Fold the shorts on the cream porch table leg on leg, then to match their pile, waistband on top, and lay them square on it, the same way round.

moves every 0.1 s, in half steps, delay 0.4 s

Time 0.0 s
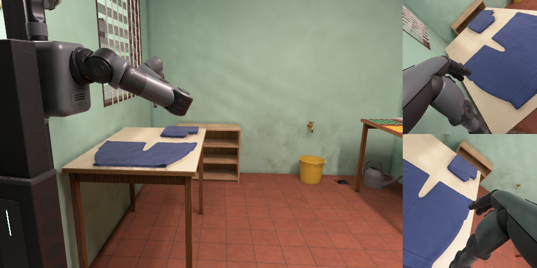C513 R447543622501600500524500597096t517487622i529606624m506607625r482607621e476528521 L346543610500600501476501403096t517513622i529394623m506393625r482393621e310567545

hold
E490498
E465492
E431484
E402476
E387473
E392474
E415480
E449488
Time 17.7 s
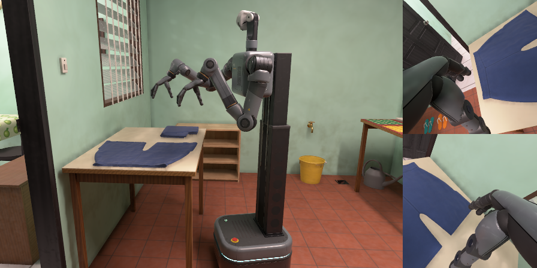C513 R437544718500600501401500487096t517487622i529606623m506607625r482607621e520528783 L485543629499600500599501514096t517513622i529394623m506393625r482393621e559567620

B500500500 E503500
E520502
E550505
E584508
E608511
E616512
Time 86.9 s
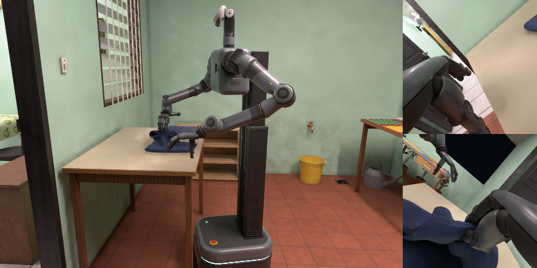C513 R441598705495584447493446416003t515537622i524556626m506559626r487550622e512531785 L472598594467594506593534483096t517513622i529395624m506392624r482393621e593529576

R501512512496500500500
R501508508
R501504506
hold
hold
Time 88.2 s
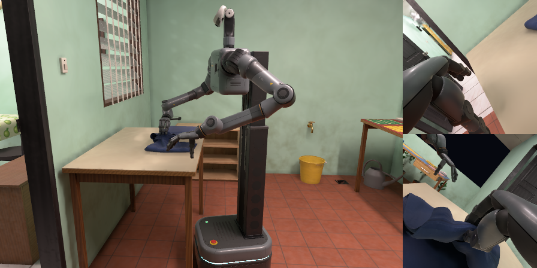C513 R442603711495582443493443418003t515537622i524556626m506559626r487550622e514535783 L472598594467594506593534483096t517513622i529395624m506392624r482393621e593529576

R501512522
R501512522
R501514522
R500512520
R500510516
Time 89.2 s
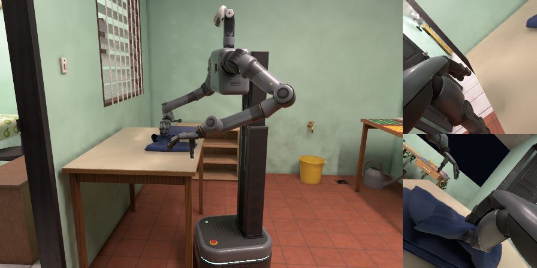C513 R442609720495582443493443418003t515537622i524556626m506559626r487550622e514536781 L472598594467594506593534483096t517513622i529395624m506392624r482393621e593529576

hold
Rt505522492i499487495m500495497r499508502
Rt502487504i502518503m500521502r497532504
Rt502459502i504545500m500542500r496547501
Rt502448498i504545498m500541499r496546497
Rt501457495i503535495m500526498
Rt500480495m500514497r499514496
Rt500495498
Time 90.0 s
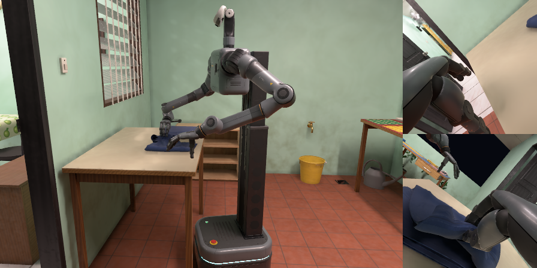C513 R442609720495582443493443418031t516527626i526572628m506576628r485577626e514536781 L472598594467594506593534483096t517513622i529395624m506392624r482393621e593529576

Ri500501500
hold
hold
hold
hold
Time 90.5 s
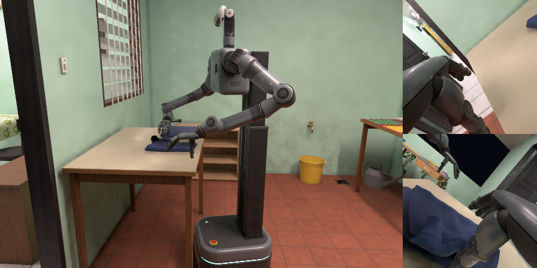C513 R442609720495582443493443418096t517487622i529607623m506607625r482607621e514536781 L472598594467594506593534483096t517513622i529395624m506392624r482393621e593529576

hold
R500498502504500500500
R500494502510500499500
R500492502516500500500
R502490500520500500500e495464523
R502488500524500497500
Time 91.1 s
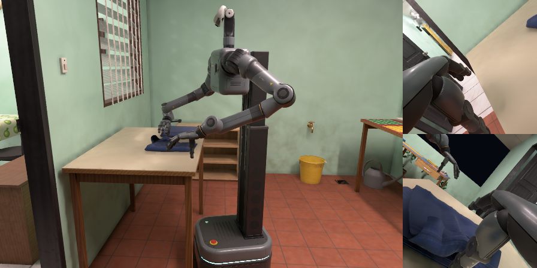C513 R442609720495583444493444418096t517487621i529605624m506607625r482607621e514536782 L472598594467594506593534483096t517513622i529395624m506392624r482393621e593529576

R500486500528500497500
R500484498530500498500
R500484496530500498500
R499484492530500496500
R499484490530500496500
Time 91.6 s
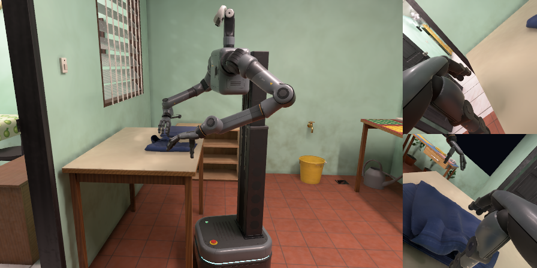C513 R442606721497592462492462408096t517487621i529605624m506607625r482607621e512526788 L472598594467594506593534483096t517513622i529395624m506392624r482393621e593528576

R499486488528500499500
R501488488526500499500
R501488488524500499500
R501490488522500497500
R501492488518500498500
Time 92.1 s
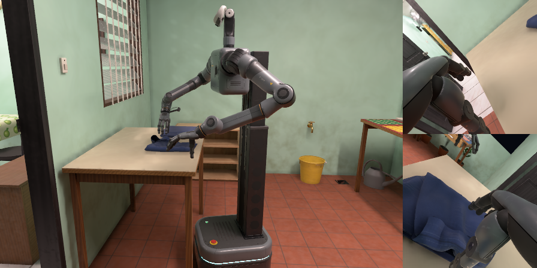C513 R442603720499599489491489401096t517487621i529605624m506607625r482607621e506515791 L472598594467594506593534483096t517513622i529395624m506392624r482393621e593529576

R499494490512500499500
R497496494506500501500
hold
R502500500502500500500
hold
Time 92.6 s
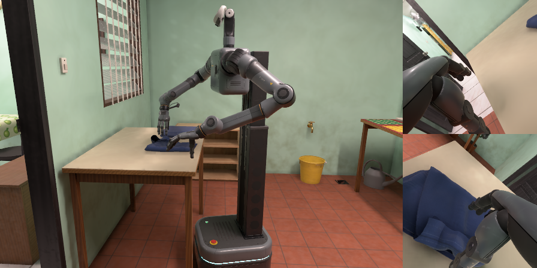C513 R441600718501600507491507401096t517487621i529605624m506607625r482607621e501513790 L472598594467594506593534483096t517513622i529395624m506392624r482393621e593528576

hold
hold
hold
hold
hold
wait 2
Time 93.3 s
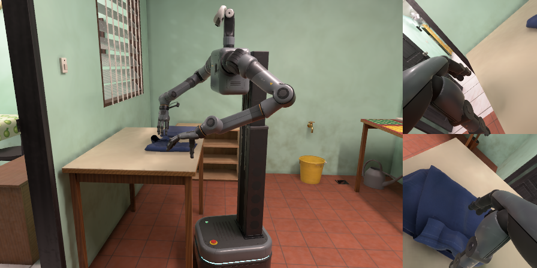C513 R442600717501600509491509401096t517487621i529605624m506607625r482607621e501513790 L472598594467594506593534483096t517513622i529395624m506392624r482393621e593528576

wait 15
R500502500
R500504500
R502508500502500500500
R502510500504500500500
R502514500506500499500
R504518501506500499500
R504522501508500499500
R502524504508500501500
R503526506508500501500
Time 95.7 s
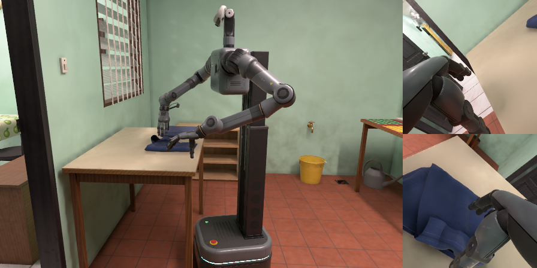C513 R442603717501599512491512401096t517487621i529605624m506607625r482607621e501515789 L472598594467594506593534483096t517513622i529395624m506392624r482393621e593528576

R503530508506500499500
R501532510504500500500
R502532516
R502526520
R503516526
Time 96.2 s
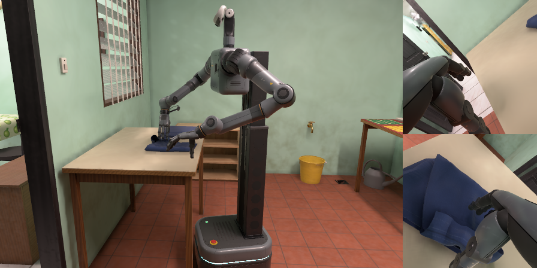C513 R443609719501598518491518402096t517487621i529605624m506607625r482607621e500519788 L472598594467594506593534483096t517513622i529395624m506392624r482393621e593528576

R502508532m500499500
R502504536
R503502538
R503502538m500497500
R502502534
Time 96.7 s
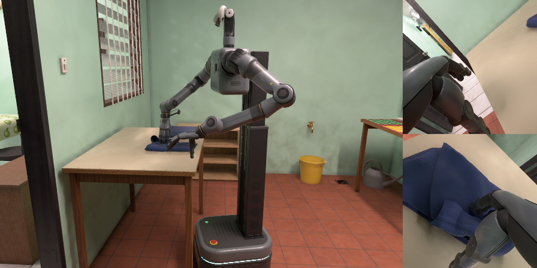C513 R443615726501598518492518402096t517487621i529605624m506609624r482607621e502519788 L472598594467594506593534483096t517513622i529395624m506392624r482393621e593528576

R502502532i500501500m500498501
R503502528e499482506
R503502528e499482506
R501500524e502490504
R501502522m500498500
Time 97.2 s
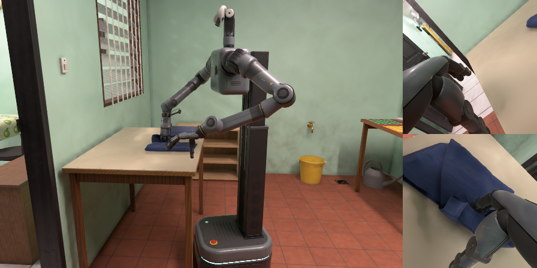C513 R444615734501598518492518402096t517487621i529605624m506607624r482607621e504515790 L472598594467594506593534483096t517513622i529395624m506392624r482393621e593528576

R502502516
R502500514r500500501
R501500510
R501502506
Rr500499500
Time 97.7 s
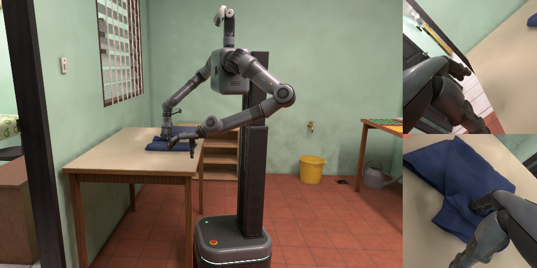C513 R445616740501598518492518402096t517487621i529606623m506607625r482607621e504512792 L472598594467594506593534483096t517513622i529395624m506392624r482393621e593528576

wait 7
Ri500499500
hold
hold
Rm500500501
Ri500501500
hold
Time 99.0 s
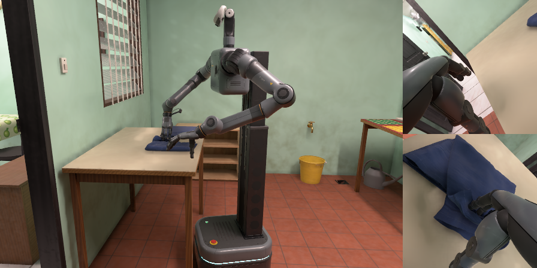C513 R445616741501598518492519402096t517487621i529606623m506607624r482607621e505511792 L472598594467594506593534483096t517513622i529395624m506392624r482393621e593528576

hold
hold
hold
Rm500499499
Rr500500499
hold
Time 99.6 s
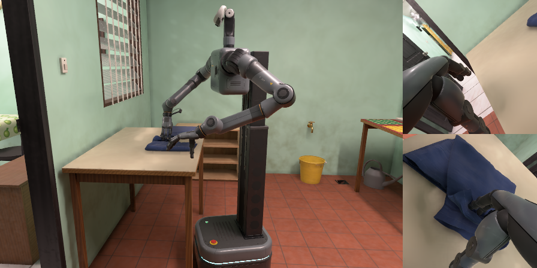C513 R445616741501598519492519402096t517487621i529606623m506607624r482607620e505511792 L472598594467594506593534483096t517513622i529395624m506392624r482393621e593528576

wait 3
Rr500500501
hold
hold
Ri500499500
hold
Rm500499501
Ri500501500
hold
hold
R500500504
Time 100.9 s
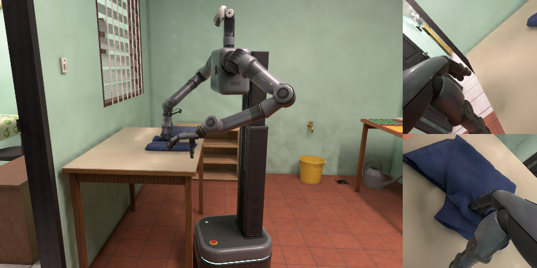C513 R445616741501598519492519402096t517487621i529606623m506607625r482607621e505511792 L472598594467594506593534483096t517513622i529395624m506392624r482393621e593528576

R501500506
R503502510
R506502513
R508502517m500499500
R509500521
R507500525
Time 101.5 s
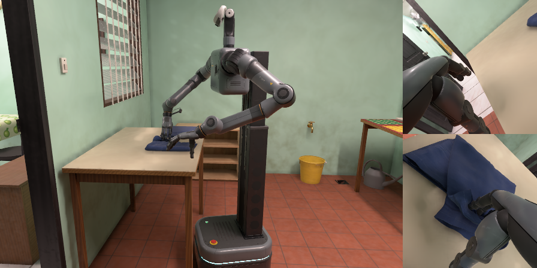C513 R445616742501598519492519402096t517487621i529607623m506607625r482607621e505511792 L472598594467594506593534483096t517513622i529395624m506392624r482393621e593528576

R508502529
R508504535r500499500
R509504537
R507504539
R507504539m500499500
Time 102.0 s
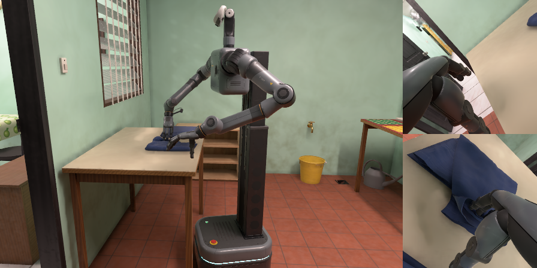C513 R447616748501598519492519402096t517487621i529606623m506607625r482608621e507508793 L472598594467594506593534483096t517513622i529395624m506392624r482393621e593528576

R504502530
R503498522
R502486514
R501474510m500501500
R501466506
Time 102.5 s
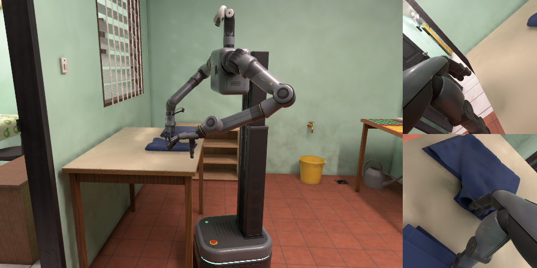C513 R449616758501598519492519402096t517487621i529606623m506607625r482607621e509505794 L472598594467594506593534483096t517513622i529395624m506392624r482393621e593528576

R500464504
R500466502
R500472502
R500480502
R500488500
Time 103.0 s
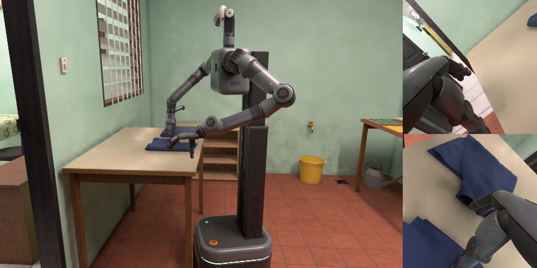C513 R450611761501598519492519402096t517487621i529606623m506607625r482607621e510498795 L472598594467594506593534483096t517513622i529395624m506392624r482393621e593528576

R500494500
hold
hold
hold
hold
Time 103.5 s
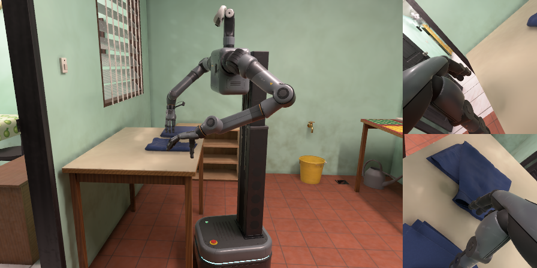C513 R450605761501598519492519402096t517487621i529606623m506607625r482607621e510494796 L472598594467594506593534483096t517513622i529395624m506392624r482393621e593528576

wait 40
R498498498t500511502i500496501m500496500r500496500 L498498502500498500500t500496501i500504501m500505500r500504500
R496496497500502500500t500517502i499491501m500490500r501490500 L495498505t500491502i499509501m500510500r501509500
R491494493500504500500t500518502i499489501m500488500r501488500 L491496509500496500500t500489501i499511500m500513500r501511500
R487490492498504500500t500514500i499487500m500488500r501488500 L488492514502496498500t500488500i499510499m500513500r501511500
R480486488498506500500t500511500i499488500m500488500r501488500 L482490520502494498500t500488500i499509499m500513500r501511500
R476484485498508500500t500506500i499488500m500488500r501488500 L477488523500492496500t500487500i499511500m500512500r501511500e487526512
R473482479498508500500t500504500i499494500m500489500r501490500 L471486530500490496500t500494500i500504500m500501500r501508500e482534514
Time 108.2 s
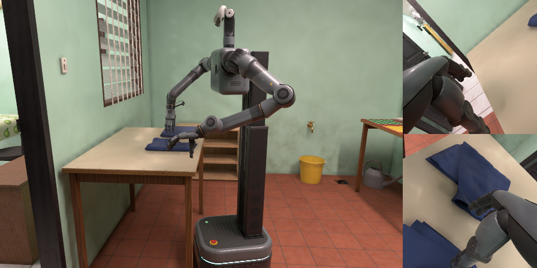C513 R449604761502598519491519402085t517499623i528600625m506601625r483600621e510494796 L472598595467594505593534484090t517507623i528402626m506399624r483399621e593530578

R469478478498510500500i500495500m500495500r500495500 L468484534500488496500t501483500i499510500m500504500r501507500e478540521
R463476474498512500500t500503500i500499500m500500499r500497500 L466486538501488494500t500497500i500503500m500504500r500502500e474546531
R460476473498514500500t500513499i499493500m500499500r500499500 L463486543501486494500t500492500i500505500m500504500r500503500e466552536
R456478471498514500500t500502500i500498500 L457484548501484494500t501480496i499513498m500509499e457556542
R454478467498514500500t500510499i499493500m500494500 L456484550499484492500t500502500i500499500m500501500e449556547
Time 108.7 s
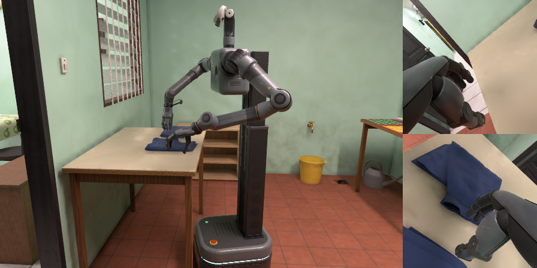C513 R443600756503599517484517403055t517512624i527584625m506583625r484583621e508495795 L466595601469595503595531492060t517491623i527415625m506414624r484415621e589538581

R449478466496516500500t500493500i500502500m500499500 L454486552499484492500i500497500
R449482462496516502500 L452488554501482492500
R447486462496516502500 L451490558501482492500
R445490462498518500500 L449488561501482492500
R443494459498518500500 L449492563501480492500e414534537
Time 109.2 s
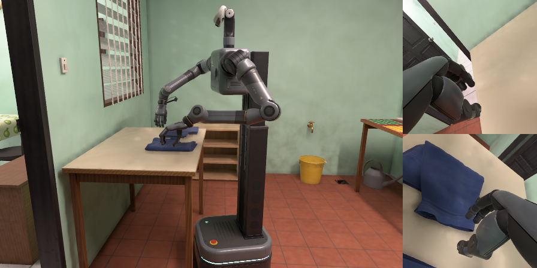C513 R431594748505599515472515405043t517520623i526578625m506580624r484581621e503499794 L455591613475597500597525506038t517477623i526424624m506421624r484418621e576553594

R440498457498516502500e463530478 L449494563501480492500e403526512
R442500457498514502500 L449496561501480492500e396518505
R440500457498514502500 L449498561503480492500e396510509
R443502459498514502500 L451502562505478491500e397502513
R443504461498514502500 L453504562505478491500e399496516
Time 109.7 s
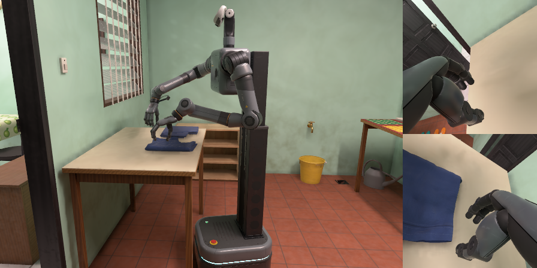C513 R416591738506599511456512411052t517513623i527581625m506581624r484581621e495508789 L442588629483599497596517524051t517487624i527419624m506419624r484418621e554563606

R445504460498514502500 L455506560505478491500e403488518
R447506460498514502500 L457506558505480491500e408482521
R447506462498514502500 L458508555507482491500e414478521
R451510464498512502500 L460510553505482493500e418474520
R453510465498510502500 L464510549505482493500e429474527
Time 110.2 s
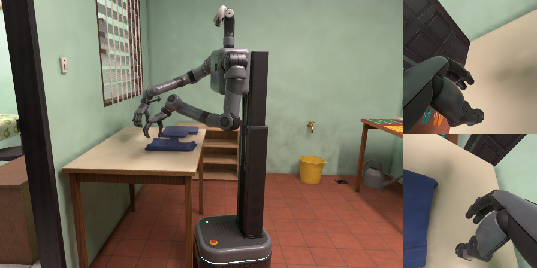C513 R400592726506599508445511417052t517513623i527581625m506581624r484581621e484517780 L429589646492600497590508543051t517487624i527419624m506419624r484418621e527563609

R456512469500510502500 L467512546505484493500e444476539
R460512473500510502500 L471512542503486494500e454474538
R465510474498510502500 L472510538503486496500e453472530
R469510478498508502500 L478510533503488496500e458472521
R473510481500506502500 L481508528504490498500e464474517
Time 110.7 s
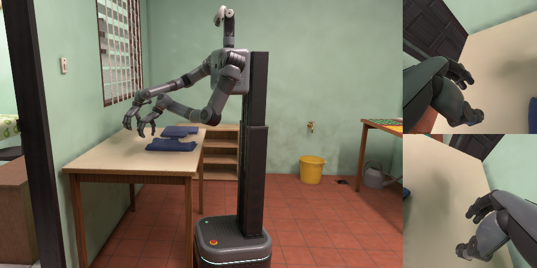C513 R387594717506600506435509424052t517512623i527581625m506581624r484581621e475523769 L419591660500600501581500559051t517487624i527419624m506419624r484418621e506557617

R480508484500504502500 L485506522502492498500e471478514
R484508488500504502500 L488506518502494498500e477482513
R489506493 L492504513502496498500e483486506
R493502495 L495502507e488490499
R498500496
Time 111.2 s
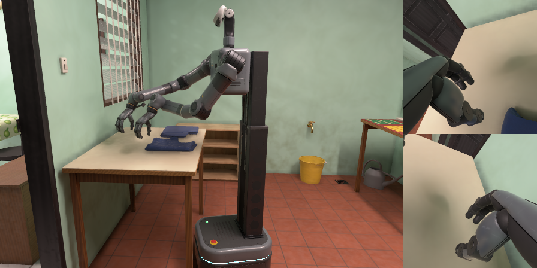C513 R377598710506600505430508429052t517512623i527581625m506581624r484581621e469525760 L412594670504600504573494568051t517487624i527419624m506419624r484418621e496549624

R500500498500502500500
hold
hold
hold
B500500504
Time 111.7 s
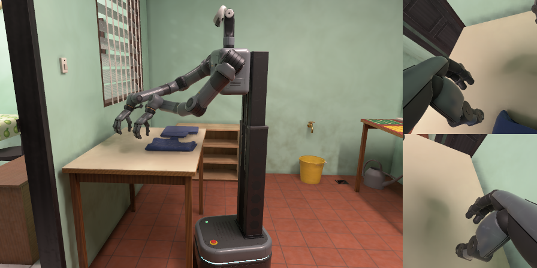C513 R376599709505600505428507431052t517512623i527581625m506581624r484581621e468526758 L411595672505600505572493569051t517487624i527419624m506419624r484418621e493547624

B499500511
B498500520
B498500528
R500498496 B498500535
B497500542
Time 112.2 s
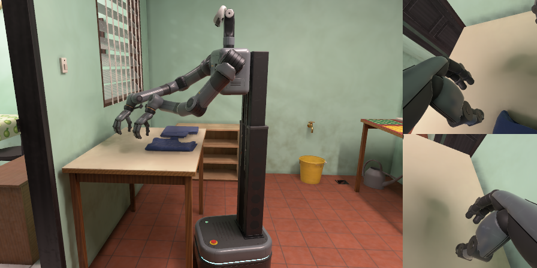C513 R375599706505600505429507430052t517512623i527581625m506581624r484581621e467526757 L411595670505600505570493571051t517487624i527419624m506419624r484418621e494547624

R500500498500498500500 L500500498 B496500549
R502500498 B496500555
R502498498 L502498498500498500500 B495500560
B495500565
R500498498 L500500498 B495500570
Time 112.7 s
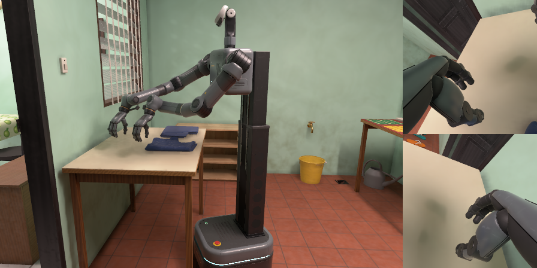C513 R374599679504600506442507419052t517512623i527581625m506581624r484581621e458526745 L414595649504600506559493581051t517487624i527419624m506419624r484418621e502547617

B494500575
R500500498 L500500498 B494500579
B494500582
B493500584
B493500584
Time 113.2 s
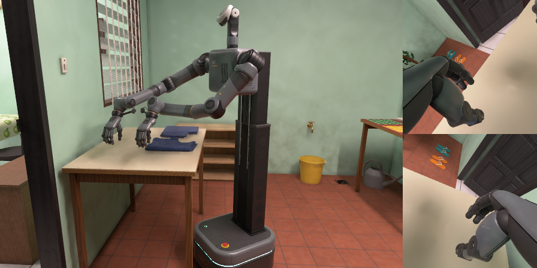C513 R380599634503600507464507407052t517512623i527581625m506581624r484581621e445526720 L428595615502600506536493593051t517487624i527419624m506419624r484418621e520547607

B493500585
B494499585
B494499585
B494499582
B493499580
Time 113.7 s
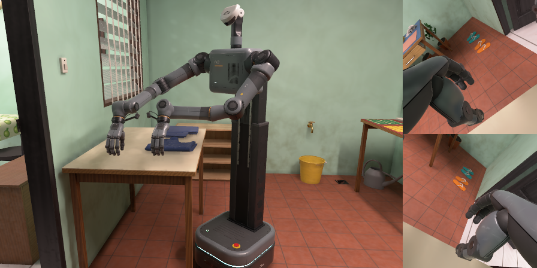C513 R404599585501600507494507400052t517512623i527581625m506581624r484581621e439526687 L455595581500600507505493600051t517487624i527419624m506419624r484418621e545547602

B494500576
B494500572
B495500567
B495500563
B496500557
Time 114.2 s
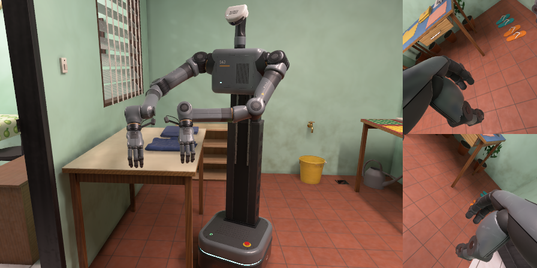C513 R436599549499600507521507403052t517512623i527581625m506581624r484581621e443526653 L486595559498600507478493597051t517487624i527419624m506419624r484418621e569547604

B496500551
R499500503 B496500544
B497500537
L497500503 B498500529
R498500501 L496500502 B498500521
